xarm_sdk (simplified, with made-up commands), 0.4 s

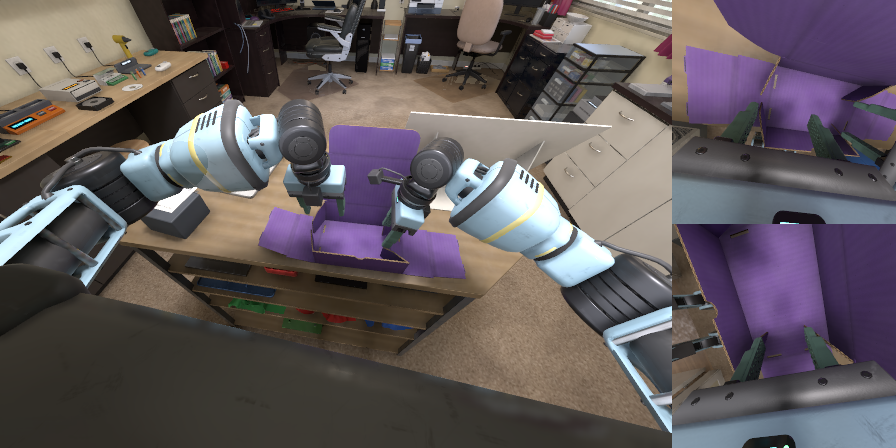R 504 -39 71, -2 22 -97, 100 5 -1, 56. L 498 115 125, 18 -8 -98, 5 -99 9, 70. Base. Head 12 51. Camera 159 16 504, 62 13 -78, 21 -98 0
right.set_servo_cartesian([503.7, -39.1, 71.0, -179.5, -12.9, 92.8])
right.set_gripper_position(430)
left.set_servo_cartesian([497.7, 115.3, 124.9, 174.7, -10.2, 3.7])
left.set_gripper_position(541)
base.move(0.0, 0.0, 0.0)
head.move(12.0, 50.9)

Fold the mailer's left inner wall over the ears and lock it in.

right.set_servo_cartesian([503.7, -39.8, 67.9, -179.4, -12.7, 92.8])
right.set_gripper_position(432)
left.set_servo_cartesian([506.5, 71.3, 59.5, 179.8, -12.3, 3.5])
left.set_gripper_position(544)
base.move(0.1, -0.1, 0.0)
